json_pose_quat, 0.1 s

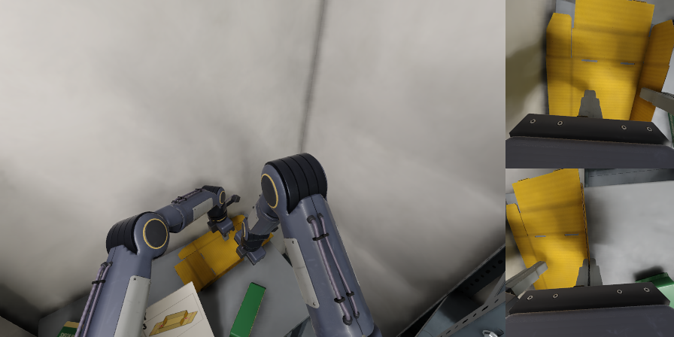R 505 -113 30, 22 10 -97, -88 -41 -24, 1. L 604 -55 30, -4 -12 -99, -91 -41 9, 0. Base. Camera 57 -22 794, 76 -20 -62, -25 -97 0
{"right": {"position": [0.505, -0.113, 0.030], "rotation": [0.104, -0.837, 0.534, -0.065], "gripper": 0.001}, "left": {"position": [0.604, -0.055, 0.030], "rotation": [0.061, 0.839, -0.540, 0.014], "gripper": 0.000}, "base": [0.000, 0.000, 0.000]}

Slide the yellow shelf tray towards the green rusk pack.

{"right": {"position": [0.497, -0.118, 0.029], "rotation": [0.103, -0.833, 0.539, -0.065], "gripper": 0.000}, "left": {"position": [0.607, -0.053, 0.029], "rotation": [0.045, 0.836, -0.547, 0.020]}}
